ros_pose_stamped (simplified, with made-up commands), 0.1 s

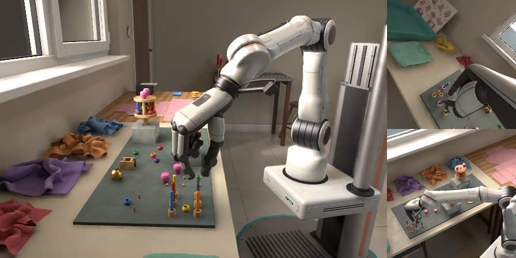R 582 317 107, -1 0 -100, 99 16 -1, 4, tips 21 48 177, 22 85 178, 9 62 105, -14 57 94, -31 55 84. Base. Camera 745 937 410, -23 -93 -30, -97 23 1
pose: {position: {x: 0.5817, y: 0.3172, z: 0.1066}, orientation: {x: -0.649, y: -0.761, z: 0.003, w: 0.001}}
gripper: {position: 0.0044}
thumb: {thumb_x: 0.0213, thumb_y: 0.0477, thumb_z: 0.1765}
index: {index_x: 0.0224, index_y: 0.0847, index_z: 0.1778}
middle: {middle_x: 0.0087, middle_y: 0.0621, middle_z: 0.1052}
ring: {ring_x: -0.0138, ring_y: 0.0568, ring_z: 0.0937}
little: {little_x: -0.0305, little_y: 0.0554, little_z: 0.0841}
base: {forward: 0.0000, left: 0.0000, turn_left: 0.000}

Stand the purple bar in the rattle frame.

pose: {position: {x: 0.5817, y: 0.3162, z: 0.0936}, orientation: {x: -0.649, y: -0.761, z: -0.001, w: 0.000}}
gripper: {position: 0.0045}
index: {index_x: 0.0217, index_y: 0.0839, index_z: 0.1778}
middle: {middle_x: 0.0083, middle_y: 0.0622, middle_z: 0.1054}
ring: {ring_x: -0.0146, ring_y: 0.0569, ring_z: 0.0930}
little: {little_x: -0.0298, little_y: 0.0555, little_z: 0.0837}
base: {forward: 0.0003, left: 0.0000, turn_left: 0.000}
